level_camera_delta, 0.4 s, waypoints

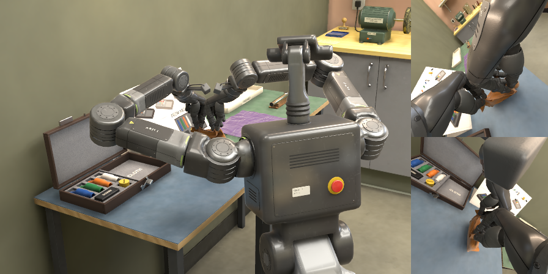R 19 671 1748, 1 100 1, -75 0 66, 0, tips 15 42 125, 22 53 126, 4 49 125, -13 47 122, -28 49 109. L -39 681 1798, 2 100 4, -49 5 -87, 0, tips 14 -38 124, 24 -47 124, 6 -47 124, -10 -43 56, -22 -42 51. Base. Camera 862, -1 37 93, 100 2 0

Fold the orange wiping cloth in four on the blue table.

R496423495499492500500t506542475i497475487m501489494r500501500l500500500 L494429489496493502500t507460477i493518490m497518488r500500500l501501501
